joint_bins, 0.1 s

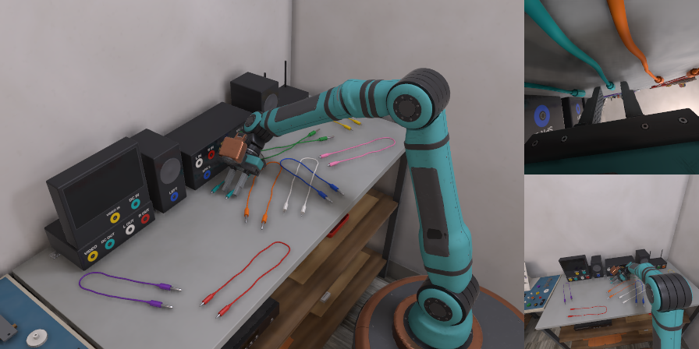R joints 5 14 108 57 79 -122, 727 129 17, -6 83 -56, -100 -7 0, 29. Camera -19 1035 955, 46 -66 -60, -83 -56 -2

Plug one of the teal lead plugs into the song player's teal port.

128 128 128 128 128 128 1
